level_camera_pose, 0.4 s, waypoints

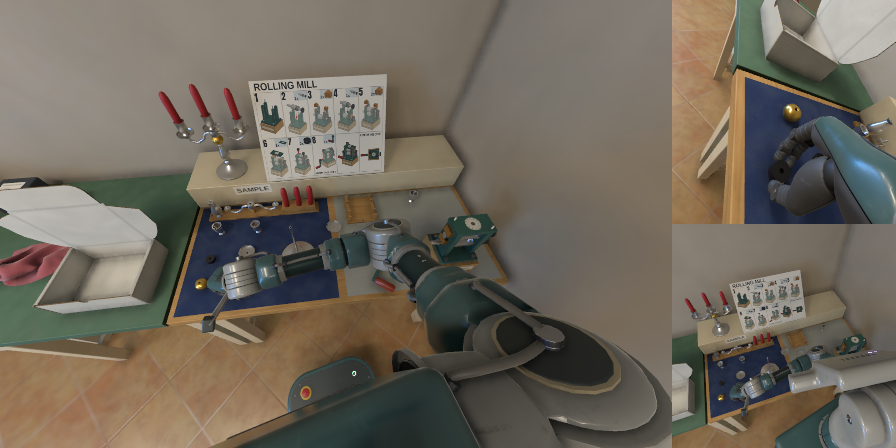R -296 642 206, 0 100 1, -92 -1 40, 21, tips 15 29 124, 23 65 125, 6 64 125, -10 40 63, -21 39 57. Camera 664, 0 82 58, 100 0 0
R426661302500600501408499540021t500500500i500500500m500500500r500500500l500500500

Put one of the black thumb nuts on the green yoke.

R441653307500600501413500549006t501509498i499495499m500495498r500500495l500501496
